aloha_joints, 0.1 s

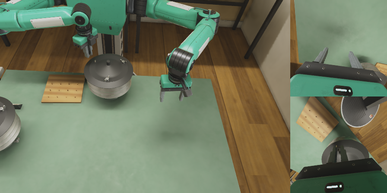R joints 97 15 -78 111 -78 100 -146, 434 30 226, -1 1 -100, -89 45 1, 12. L joints 110 54 -99 78 -81 99 -144, 653 437 243, 0 1 -100, 22 -98 -1, 70. Torso joints 554. Camera 1215 336 945, -62 -1 -79, -11 99 8
[1.915, 0.947, -1.737, 1.365, -1.409, 1.723, -2.511, 0.64, 1.700, 0.265, -1.370, 1.932, -1.365, 1.737, -2.549, 0.11, 0.554]

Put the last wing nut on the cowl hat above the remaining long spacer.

[1.915, 0.945, -1.737, 1.365, -1.409, 1.724, -2.509, 0.64, 1.704, 0.195, -1.376, 1.856, -1.379, 1.730, -2.527, 0.00, 0.553]
